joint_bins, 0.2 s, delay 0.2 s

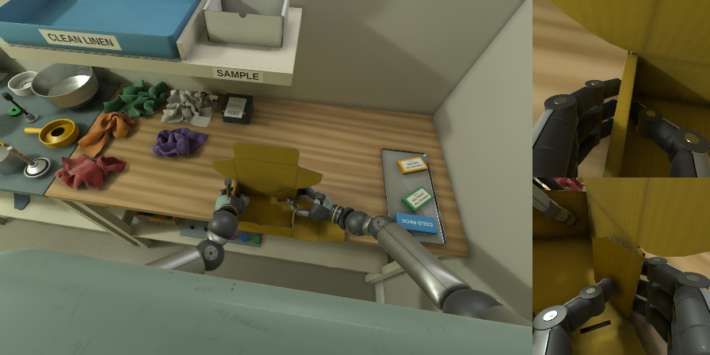R joints 16 24 -44 61 -32 29 88, 517 -24 40, 39 89 -24, 92 -36 18, 10, tips 0 -14 143, 23 15 146, 0 14 145, -23 12 146. L joints -2 28 -53 101 42 -47 116, 487 175 44, 72 10 -69, 11 -99 -3, 4, tips 0 13 143, 23 -7 147, 0 -8 146, -23 -9 145. Torso joints 902. Base. Head 8 59. Camera 118 9 814, 51 8 -86, 15 -99 0

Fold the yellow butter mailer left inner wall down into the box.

128 128 128 128 128 128 128 10 128 130 127 128 128 128 128 127 128 128 128 128 128 128 128 128 128 128 128 1 128 128 128 128 128 128 128 128 128 128 128 128 128 128 128 128 128 128
